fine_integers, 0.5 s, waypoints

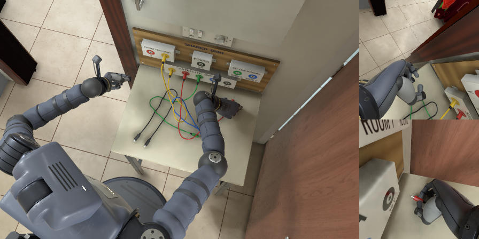R 712 -172 7, 45 6 -89, 14 -99 0, 0, tips 17 38 105, 19 57 107, 7 45 63, -10 42 57, -22 42 51. L 543 239 106, 67 -56 -48, -14 -74 66, 11, tips 17 -29 107, 17 -65 108, 7 -43 74, -10 -40 66, -21 -39 59. Base. Camera 150 -266 1368, 26 17 -95, 54 -84 0
71236,-17172,670,-30186,-2095,-7278,0,1688,3769,10465,1856,5742,10670,654,4476,6263,-1021,4151,5657,-2179,4153,5121,54282,23904,10629,22146,1826,9405,1064,1741,-2866,10662,1746,-6537,10753,656,-4322,7444,-967,-4047,6609,-2139,-3936,5927,0,0,0

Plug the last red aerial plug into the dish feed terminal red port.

65017,-13000,7544,-28667,-2428,-6605,0,2206,6317,8598,2580,3043,8475,655,4478,6252,-1048,4151,5668,-2162,4214,5051,54224,23873,10653,22152,1824,9408,1047,1805,-2797,10616,1743,-6532,10799,654,-4330,7462,-969,-4046,6589,-2089,-3950,5869,-1,1,1
